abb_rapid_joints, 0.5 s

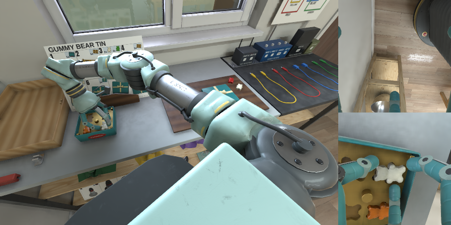R joints 88 0 -97 51 -123 131 42, 519 -29 55, -37 -15 -92, -75 63 20, 46, tips 0 -33 146, 23 13 145, -29 17 147. L joints 36 117 -33 139 -99 92 -68, 223 431 168, 0 0 -100, 30 -95 0, 142, tips 0 82 147, 71 -41 147, -71 -41 147. Torso joints 356. Base. Head -37 50. Camera 86 -44 526, 51 -39 -77, -61 -80 0
T_ROB_R: MoveAbsJ [88.2,0.4,-97.2,51.1,-123.4,131.0,41.6], vmax, fine, tool0;
T_ROB_R: g_MoveTo 45.8;
T_ROB_R: Set_thumb [0.0,-32.7,146.5];
T_ROB_R: Set_index [23.5,13.4,145.1];
T_ROB_R: Set_middle [-28.5,16.5,146.5];
T_ROB_L: MoveAbsJ [36.0,116.9,-33.1,139.5,-99.0,92.5,-68.3], vmax, fine, tool0;
T_ROB_L: g_MoveTo 142.1;
T_ROB_L: Set_thumb [0.0,82.0,146.6];
T_ROB_L: Set_index [71.1,-41.1,146.5];
T_ROB_L: Set_middle [-71.1,-41.1,146.5];
Set_torso [355.9];
Set_base [0.0,0.0,0.0];
Set_head [-37.3,50.1];

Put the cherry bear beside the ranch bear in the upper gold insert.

T_ROB_R: MoveAbsJ [91.2,1.4,-97.7,53.0,-122.2,133.5,40.2], vmax, fine, tool0;
T_ROB_R: g_MoveTo 52.1;
T_ROB_R: Set_thumb [0.0,-34.5,146.5];
T_ROB_R: Set_index [29.4,16.9,146.2];
T_ROB_R: Set_middle [-30.0,17.5,146.5];
T_ROB_L: MoveAbsJ [36.0,116.9,-33.2,139.5,-98.9,92.4,-68.2], vmax, fine, tool0;
